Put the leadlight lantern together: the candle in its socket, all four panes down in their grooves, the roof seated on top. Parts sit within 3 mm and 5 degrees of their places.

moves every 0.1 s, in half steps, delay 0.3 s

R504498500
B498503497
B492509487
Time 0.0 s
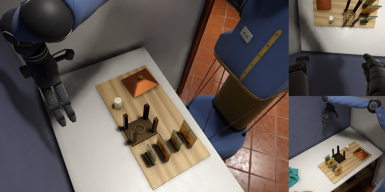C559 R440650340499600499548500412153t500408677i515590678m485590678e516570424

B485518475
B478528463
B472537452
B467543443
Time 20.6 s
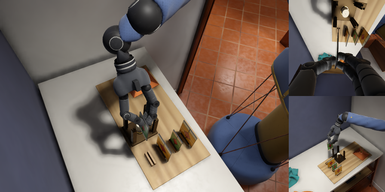C559 R502665333531582451586498551000t500488676i515509678m485508678e576585448

R484532522
R495526507
R501512498
hold
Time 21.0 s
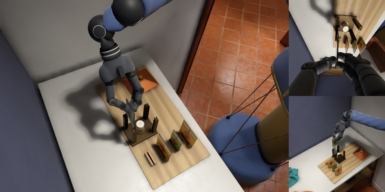C559 R494670343531581451586498551000t500488676i515509678m485508678e574589450

hold
R503498499500498500500
R503502499499496502500
R501504498497494503500
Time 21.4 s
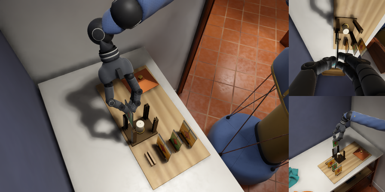C559 R493671343531582451586498551000t500488676i515509678m485508678e573589450

R501504498497494501500
R501504498497494501500
R503506497
R503508499
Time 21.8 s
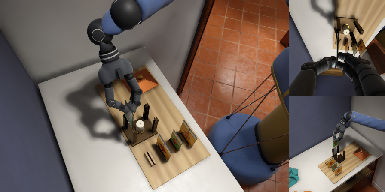C559 R493672344532581451584500554000t500488676i515509678m485508678e573590449

R503508499
R503508499
R503508497
R503508497
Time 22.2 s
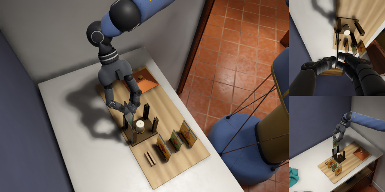C559 R493674343532581451583500556000t500488676i515509678m485508678e573591450

hold
R503500499
hold
hold
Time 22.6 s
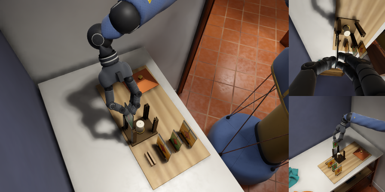C559 R493676343533581451583500556000t500488676i515509678m485508678e572592450

R503508499
R503522499
R502538496498500499500
R502546496
R503552499
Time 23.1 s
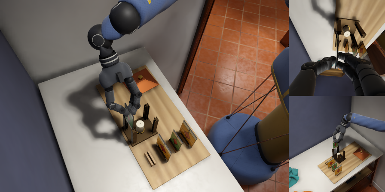C559 R493679344532581451583500556000t500488676i515509678m485508678e572593450

R503552499
R503552499
R503552499
R503550499
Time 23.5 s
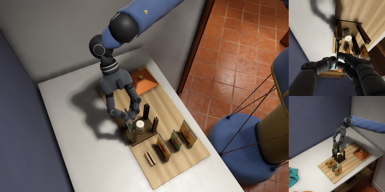C559 R493690343533580450583500556000t500488676i515509678m485508678e569599451

R503548497
R503536497
R503524497
R503514499
